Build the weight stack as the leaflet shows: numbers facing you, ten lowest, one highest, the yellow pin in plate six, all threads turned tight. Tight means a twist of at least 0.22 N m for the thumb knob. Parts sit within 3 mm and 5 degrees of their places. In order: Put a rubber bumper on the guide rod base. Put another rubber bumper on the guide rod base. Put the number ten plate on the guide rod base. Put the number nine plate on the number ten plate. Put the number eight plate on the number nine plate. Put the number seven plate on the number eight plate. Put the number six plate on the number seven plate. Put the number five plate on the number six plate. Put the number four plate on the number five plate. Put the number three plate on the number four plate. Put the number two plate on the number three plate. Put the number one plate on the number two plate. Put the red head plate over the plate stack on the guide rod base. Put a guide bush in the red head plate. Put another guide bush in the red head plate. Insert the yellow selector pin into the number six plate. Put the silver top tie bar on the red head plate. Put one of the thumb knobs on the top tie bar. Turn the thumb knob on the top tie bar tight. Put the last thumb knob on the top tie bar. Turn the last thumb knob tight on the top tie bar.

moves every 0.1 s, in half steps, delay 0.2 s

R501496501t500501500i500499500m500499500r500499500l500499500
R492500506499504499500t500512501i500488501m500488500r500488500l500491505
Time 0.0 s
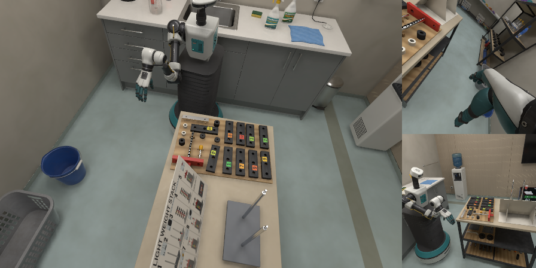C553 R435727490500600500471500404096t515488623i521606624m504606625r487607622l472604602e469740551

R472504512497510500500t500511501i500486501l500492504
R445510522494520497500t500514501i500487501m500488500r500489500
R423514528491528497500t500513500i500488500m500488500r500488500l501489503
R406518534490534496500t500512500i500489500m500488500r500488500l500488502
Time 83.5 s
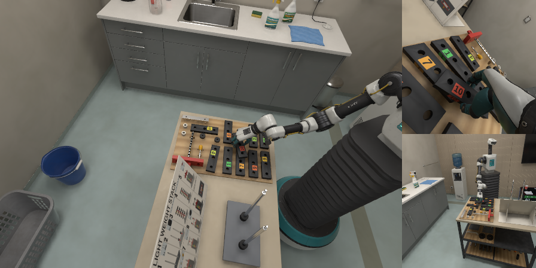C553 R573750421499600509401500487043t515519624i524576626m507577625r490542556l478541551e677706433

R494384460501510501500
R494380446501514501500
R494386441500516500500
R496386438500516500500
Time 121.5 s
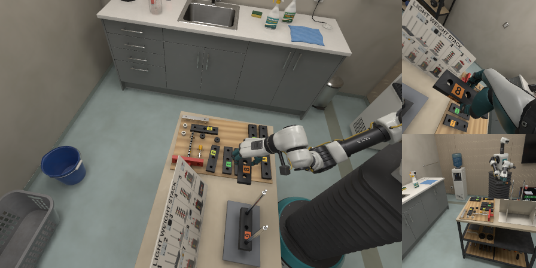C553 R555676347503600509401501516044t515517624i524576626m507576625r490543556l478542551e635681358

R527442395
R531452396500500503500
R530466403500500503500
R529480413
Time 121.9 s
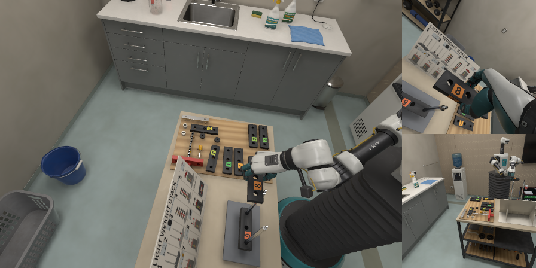C553 R559665326501600508401499516044t515517624i524576626m507576625r490543556l478542551e637672338

R526494428500498503500
R523502445
R518504462501500501500
R512502476501500501500
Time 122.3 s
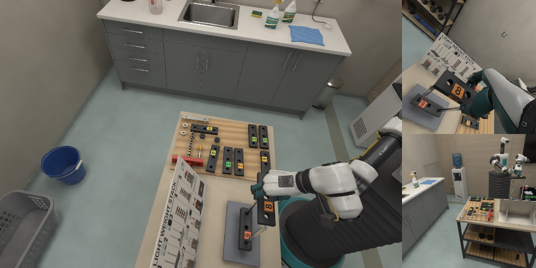C553 R564663309499600509401497515044t515517624i524576626m507576625r490543556l478542551e643668326

R508496489
hold
hold
R504490499
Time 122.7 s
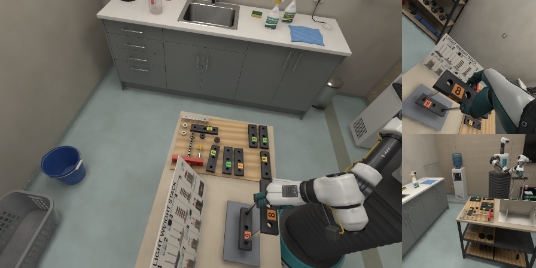C553 R565665305498600509401497515044t515517624i524576626m507576625r490543556l478542551e646668322

hold
R506492500
R506492500
R506492500
hold
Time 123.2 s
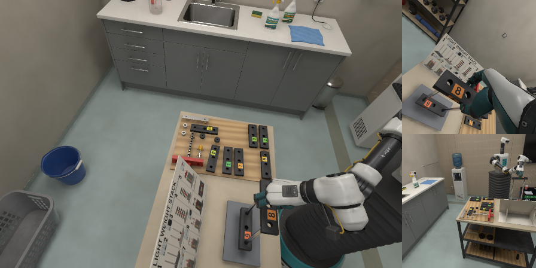C553 R565665305498600509401497515044t515517624i524576626m507576625r490543556l478542551e646668322

hold
R504498499500502500500
R504506499
R504512499
R504514499
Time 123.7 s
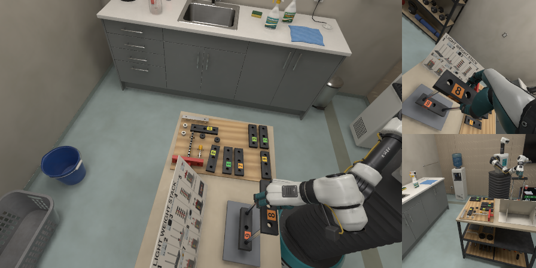C553 R566667305498600509401497516044t515517624i524576626m507576625r490543556l478542551e646669322

R504516499
R504516499
R503512500
R504508501
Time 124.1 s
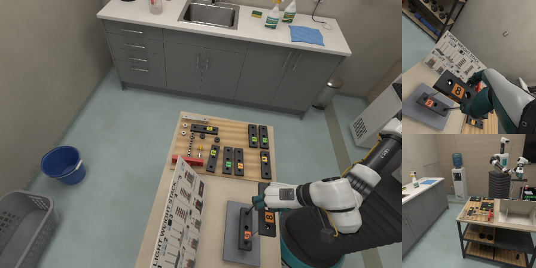C553 R566672305499600509401497516044t515517624i524576626m507576625r490543556l478542551e648672323

hold
R504494499
hold
hold
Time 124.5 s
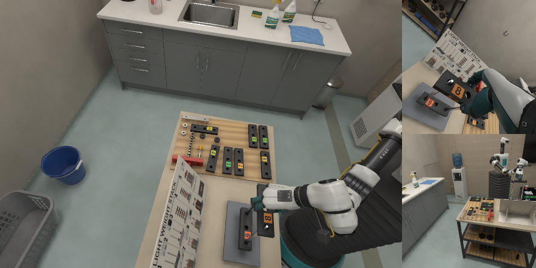C553 R565675305498600509401497516044t515517624i523576626m507576625r490543556l478542551e649674324

hold
hold
R506500500
R504514499
R504536499
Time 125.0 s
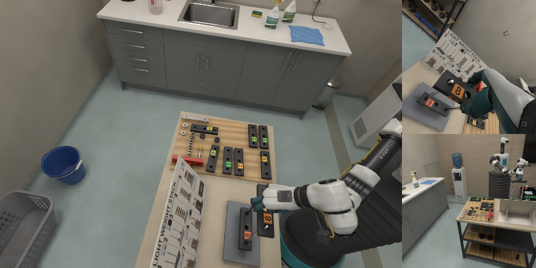C553 R565675305498600509401497516043t515517624i523576626m507576625r490543556l478542551e649674324

R503552500
R504572499
R504586499
R504596499
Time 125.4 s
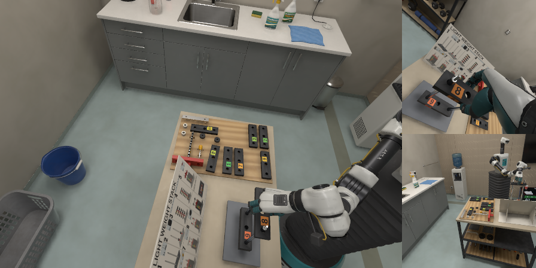C553 R565685305499600509401497516043t515518624i523576626m507576625r490543556l478542551e651678325

R503598500
R503598500t503531491i500483496m498484495
R504596499
R506586500
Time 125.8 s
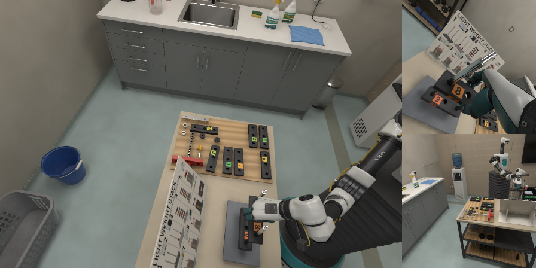C553 R565706305499600509401497516043t515518624i524576626m507576625r490543556l478542551e657687329

R504576499
R504562499
R504550499
R504536499
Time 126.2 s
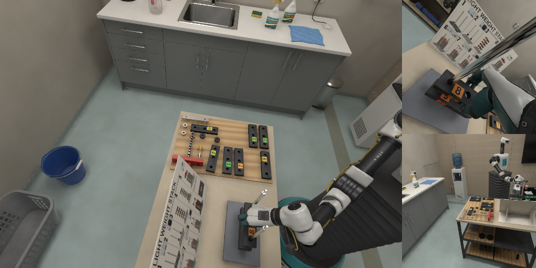C553 R566725305499600509401497516043t515518624i525576626m505576625r490543556l478542551e661692333

R504526499
R503516500
R503510500
R504502499
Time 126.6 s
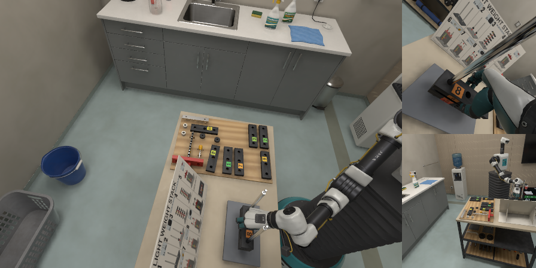C553 R566734305498600509401497516043t515518624i525576626m505576625r490543556l478542551e662694334

hold
R504492499
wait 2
R503496500t501516497i499492498m500492498
Rt501500500i500499500m500499500
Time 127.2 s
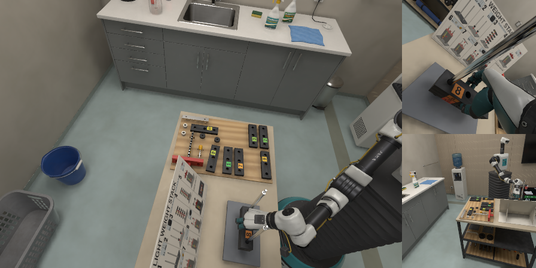C553 R566736305498600509401497516043t515518624i525576626m505576625r490543556l478542551e662694334

Rt500498500i500502500m500502500
Rt500497500i500504500m500504500
R504498499t500491500i500509500m500510500r500499502l500499501
Ri499508500r501497503l501498505
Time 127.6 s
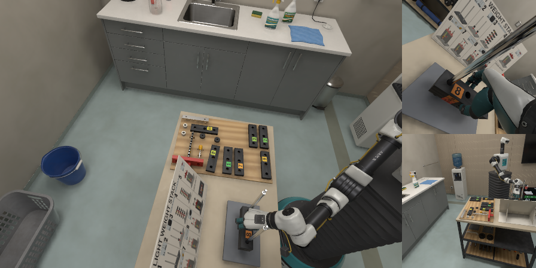C553 R566736305498600509401497516048t515515624i525578626m506578625r490543556l478542551e662694335

Rt500495500i499504500m500503500r500498506l500499504
Rt500501500r500499504l501498504
R503486500t500502500m501498500r500500503l501499504
R503468497r500500502l501499504
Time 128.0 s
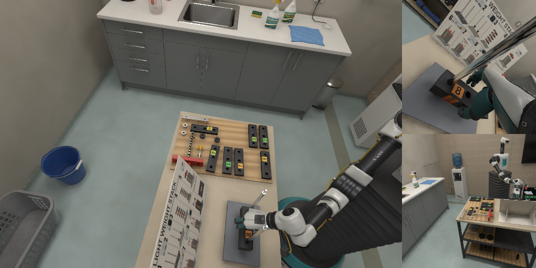C553 R566736305498600509401497516063t515507624i524585625m506586625r490540561l478540555e662694334

R510454493500502497500t500503500i499499500m500499500r500500504
R522448488498502490500t500510500i499495500m500495499r500500502l500501500
R539456485497504480500t500504500i500498500m500498500r500500502l500500501
R555468484495504470500t500511499i500494500m500494499r500501499l500501499
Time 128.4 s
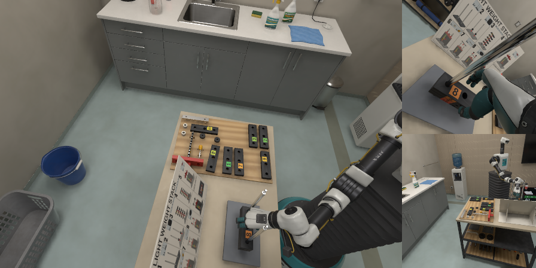C553 R567731304500600509401498517059t515510624i524584625m506584625r490540565l479539559e661694333

R565484488495504465500t500497500i501500500m500501500r500500501l500500501
R568492499495504462500
R568502525495504468500i500502500
R564510557494502475500
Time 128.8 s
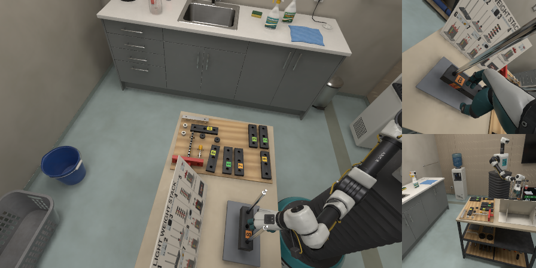C553 R578725301520598505404519519049t515517624i524580626m506580625r490540565l478539559e662691330

R553516586496502484500
R534516603499500496500
R514516609501498504500
R499516610500496508500
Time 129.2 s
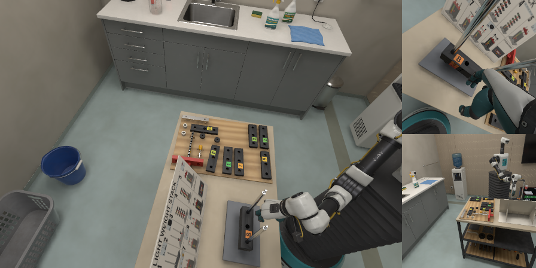C553 R590728313535594501408534520054t515512625i524581626m506582625r490540566l478539559e665698336

R487514608502496510500
R480514606502496513500
R476512605503496514500
R474512604504496516500
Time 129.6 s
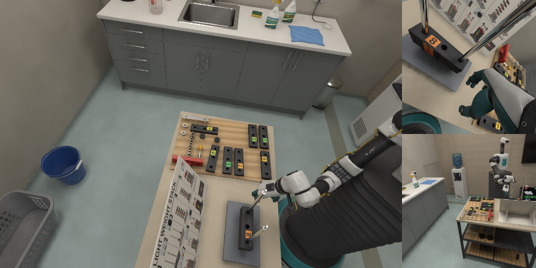C553 R589732336529596502406528518054t515512625i524582626m506582625r490540566l478539559e668706355

R472512604503496517500
R472512604502496516500
R472512604502494516500
R470514602504494516500
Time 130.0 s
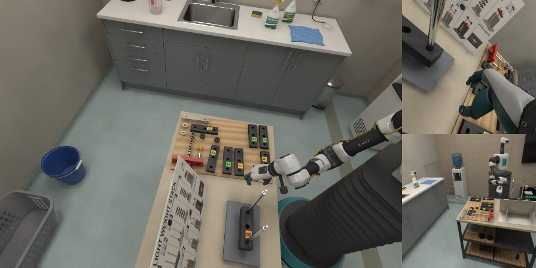C553 R583735358518598505403517515054t515512625i524582626m506582625r490540566l478539559e668709377

R470516599504494516500
R470518599503496514500
R474520589502496513500
R480524575502496510500
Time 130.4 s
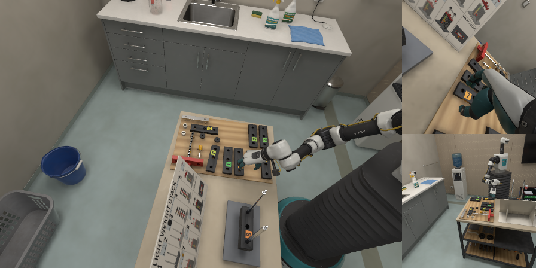C553 R576739379508599508401507511054t515512625i524582626m506582625r490540566l478539559e669704403

R488524555500498508500
R492522537500498506500
R496514518
R499504507501500501500
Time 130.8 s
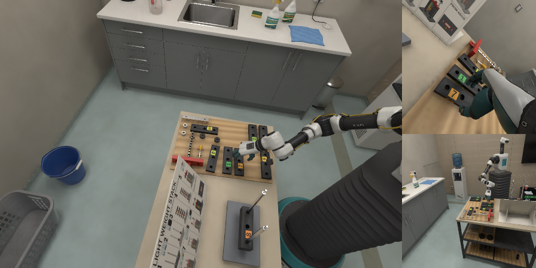C553 R572744394502600508400501509054t515512625i524582626m506582625r490540566l478539559e670696418

hold
hold
hold
hold
hold
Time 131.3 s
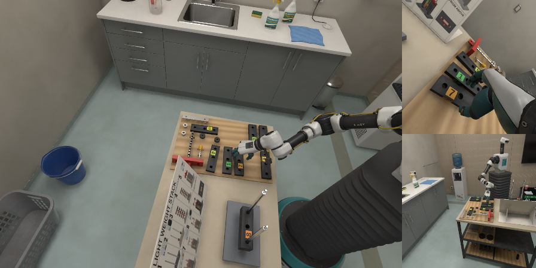C553 R572746396501600509400500509054t515512625i524582626m506582625r490540566l478539559e671695419

R499498496
hold
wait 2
R499510501
R499522504
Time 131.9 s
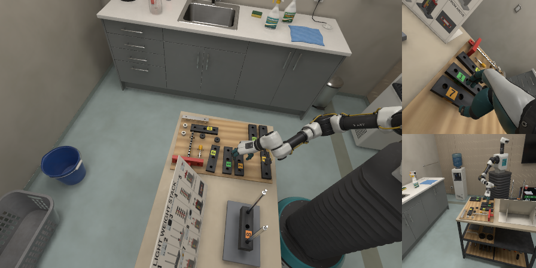C553 R571746395501600509400500509054t515512625i524582626m506582625r490540566l478539559e671696418

R500528503
R501526499
R501522499
R501518499
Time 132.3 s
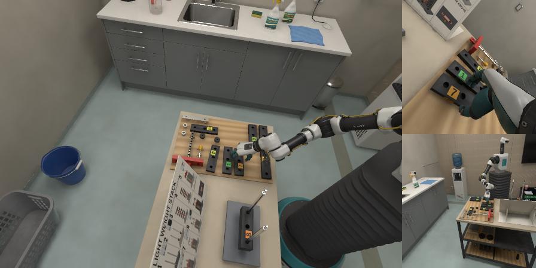C553 R571751396501600509400500509054t515512625i524582626m506582625r490540566l478539559e671697417

R499510499
R497504500
R494504500m500501501
R494504500t500495500i500508500m500507501
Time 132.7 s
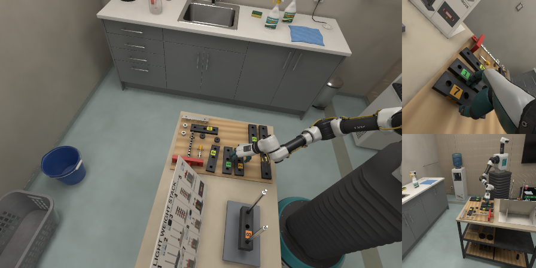C553 R571754396500600509400500509053t515512625i523580625m506581625r490540566l478539559e672699414

R492504500t500492500i500513500m500512501
R492506500i501516500m500515501
Ri501515499m500514501
Ri501510499m500510501
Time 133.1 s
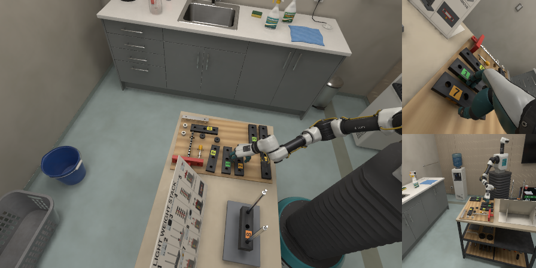C553 R570754396500600509400499509061t515507625i523583626m506583625r490540566l478539559e671699413

hold
hold
R506508500i500503499
R508512500t500505500i500498500m500499500
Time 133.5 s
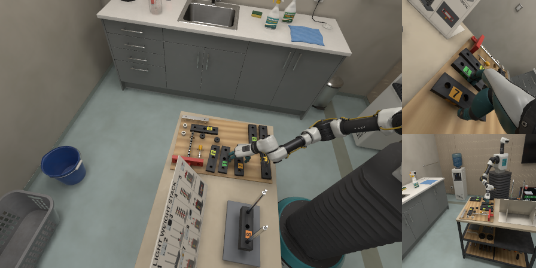C553 R569754396500600509400499509073t515504625i524593625m506592625r490540566l478539559e671699413

R508512500i500495500m500496500
Ri500493501
Rt500504500i500494500m500495500
Ri500494500m500495500
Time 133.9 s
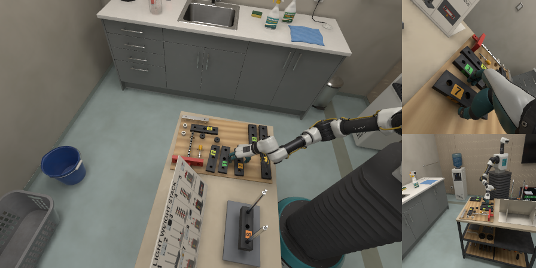C553 R570756396500600509400499509067t515508625i524591625m506589625r490540566l478539559e672700413

R503496497t500504500i500495500m500495500
Rt500503500i500495500m500495500
Rt500503500i500495500m500495500
Rt500503500i500495500m500495500
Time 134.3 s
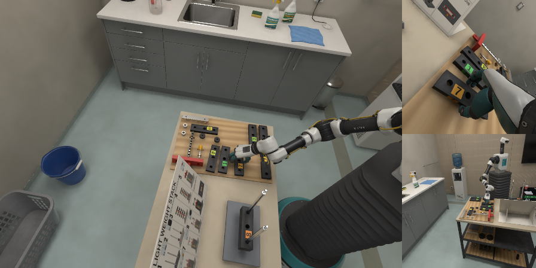C553 R570756396501600509400500509056t515512625i524584625m506584625r490540566l478539559e672700413

Rt500504500i500495500m500495500
Rt500499500i500495500m500495500
Ri500495500m500495500
Rt500505499i500498500m500498499
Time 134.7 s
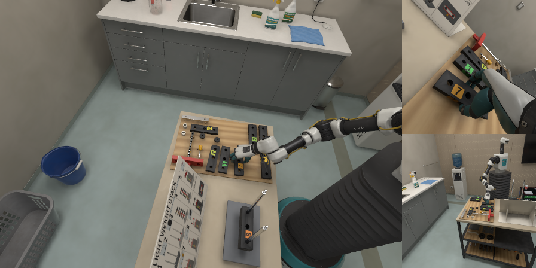C553 R571756396501600509400500509048t515514625i524578625m506578625r490540566l478539559e672700413

Rt501518498i499493499m500493498r500501498l501500498
Rt502529494i499487498m500487496r500500497
Rt502532492i498485496m500485495r500500497l501500497
Rt502532491i498483496m499483495r500500497
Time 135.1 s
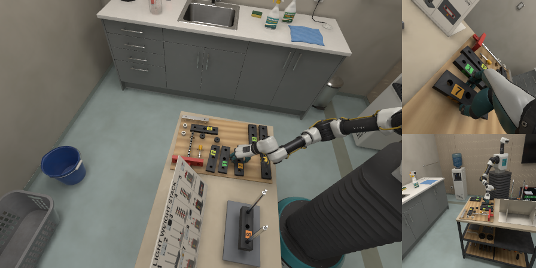C553 R570756396501600509400500509045t515516624i524576625m506576625r490540565l479539558e672700413

Ri498483496m499483495r500500497l501500497
Rr500500497
Rr500500497l500500498
Rr500501497l500500498
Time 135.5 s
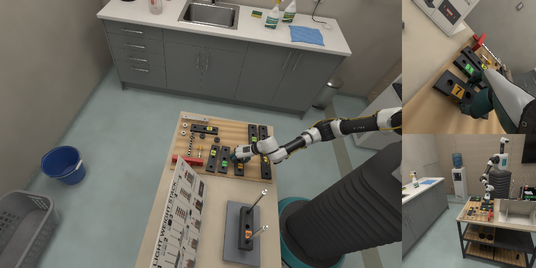C553 R570756396500600509400500509044t515517624i523575625m506575625r490540561l479539555e672700413

hold
Rr500501498l500501498
hold
R501492499
Rr499501499l500501499
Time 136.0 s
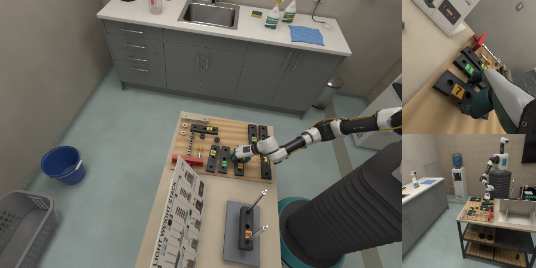C553 R570756396500600509400500509044t515517624i523575625m506575625r491541557l479540552e672700413

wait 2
R501480499r500502499l500501500
R501466499
R500444497
R497426492
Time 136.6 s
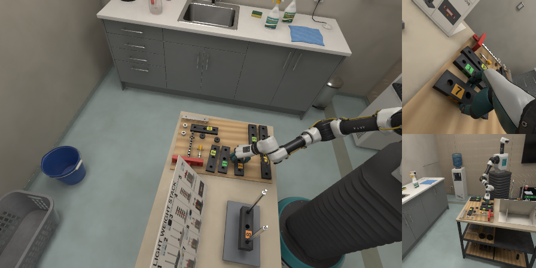C553 R571756396501600509400500509044t515517624i523575625m506575625r490542556l478541551e672700413

R491404475501500501500
R485398455
R481396439501502501500
R481400431501502501500
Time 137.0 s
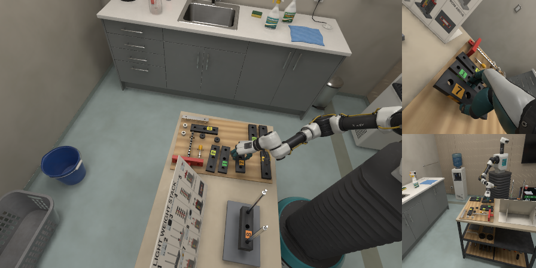C553 R570744395501600509400500509044t515517624i523575625m506575625r490543556l478542551e670696417

R481400428500502503500
R481402428500502503500
R482402427
R485404427499502501500
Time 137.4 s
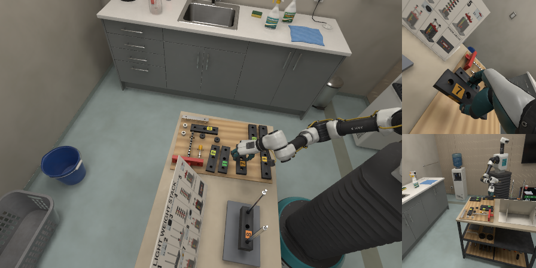C553 R565725382499600510401499510044t515517624i523575625m506575625r490543556l478542551e661698407

R485402427499502501500
R486404428
R488402427499502501500
R489402425
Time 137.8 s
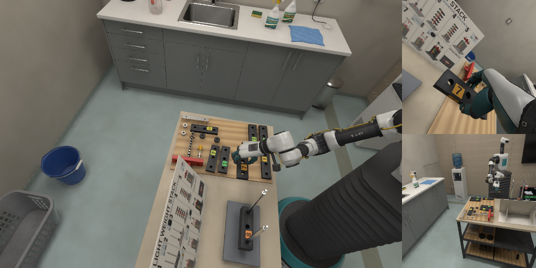C553 R561707367499600509401498512044t515517624i523575625m506575625r490543556l478542551e651698387

R491402424499502501500
R491404424499502501500
R495404422
R499406421500502500500
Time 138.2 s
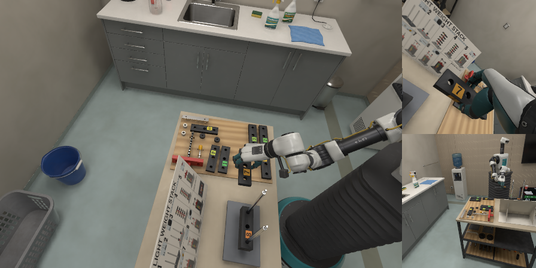C553 R558690352498600508401497513044t515517624i523575625m506575625r490543556l478542551e643691365

R503410417
R507416412500502503500
R517430408
R524442406
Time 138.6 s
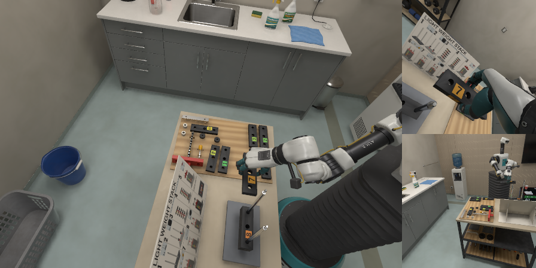C553 R557673336499600508401497515043t515517624i523575625m506575625r490543556l478542551e637678346

R530462412500500500500
R530480420
R529498436503500500500
R523504450
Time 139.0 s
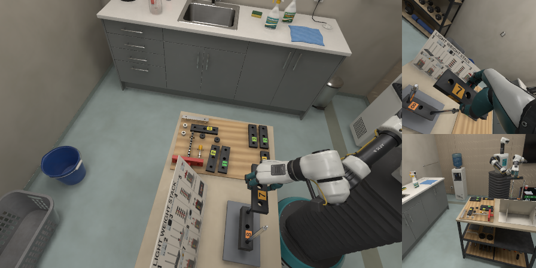C553 R560662317498600508401496515043t515517624i523575625m506575625r490543556l478542551e640669330

R519504466t501531492
R514502477
hold
hold
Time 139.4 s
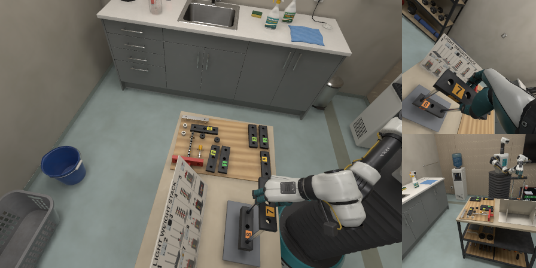C553 R564664306498600510401496515043t515517624i523575625m506575625r490543556l478542551e645668323

R504490499
hold
hold
hold
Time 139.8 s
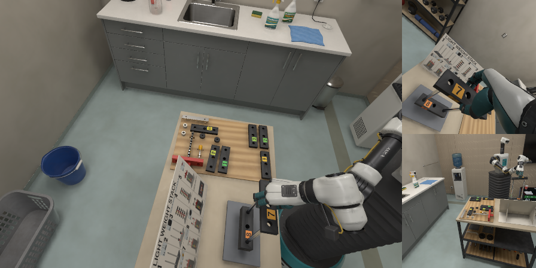C553 R565665305498600509401496515044t515517624i523575625m506575625r490543556l478542551e646668322

hold
R507490501
hold
hold
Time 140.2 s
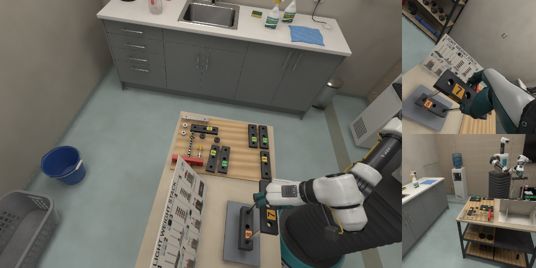C553 R565665305498600509401496515044t515517624i523575625m506575625r490543556l478542551e646668322

hold
R504498496
R504506496503500500500
R506516497
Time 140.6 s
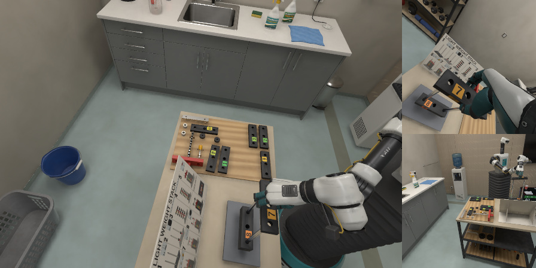C553 R565665305498600509401496515044t515517624i523575625m506575625r490543556l478542551e646669322

R504516499
R506518500
R504516499
R504514499
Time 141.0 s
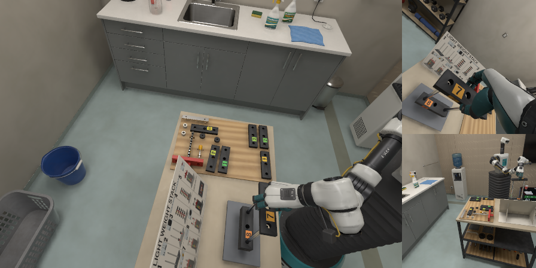C553 R565670305498599511401497515044t515517624i523575625m506575625r490543556l478542551e648671323

R504510499
hold
R504494499
hold
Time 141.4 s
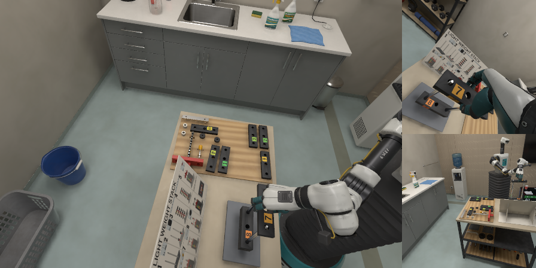C553 R565675305498599511401496515044t515517624i523575625m506575625r490543556l478542551e649674323

hold
R504502499
R504518499
R504542499
R503560500
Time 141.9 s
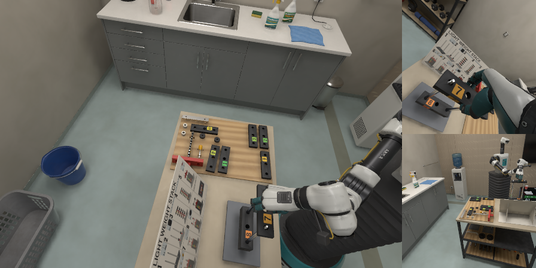C553 R565677305498599511401496515044t515517624i523575625m506575625r490543556l478542551e649674323

R503584500
R504598499
R504606499
R504602499
